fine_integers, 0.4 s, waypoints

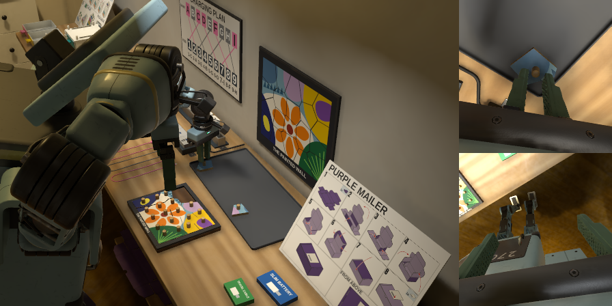R 256 -201 1293, 0 0 -100, 0 -100 0, 110. L 445 483 849, 0 0 -100, -81 -59 0, 21. Base. Camera 188 -1056 1873, 19 82 -54, 97 -22 0
25620,-20135,129341,31393,-14,68,11000,44512,48304,84935,27969,-14249,-49,2073,0,0,0

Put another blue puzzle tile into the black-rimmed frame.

25591,-20136,129354,31393,-14,68,11000,44499,48291,82903,28021,-14260,-31,2073,-2,3,-1
